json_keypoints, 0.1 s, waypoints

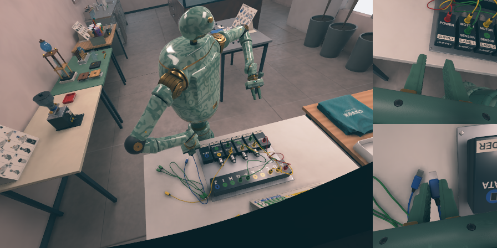R 115 -284 76, -13 10 -99, 62 79 -1, 14. L 343 246 209, 51 -57 -64, -74 -67 0, 26. Base. Camera 505 -728 985, -45 52 -73, 83 54 -13
{"right": {"points": [131.4, -295.7, 194.7, 105.0, -297.4, 76.4, 125.9, -270.8, 76.2]}, "left": {"points": [281.4, 314.8, 286.7, 325.5, 231.1, 209.5, 359.6, 261.7, 209.3]}, "base": [0.0, 0.0, 0.000]}

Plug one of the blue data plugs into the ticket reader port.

{"right": {"points": [123.4, -285.1, 202.9, 114.3, -292.6, 83.1, 123.6, -274.9, 82.9]}, "left": {"points": [281.1, 314.4, 285.9, 326.1, 231.0, 208.7, 360.1, 261.7, 209.0]}, "base": [0.2, 0.2, 0.000]}
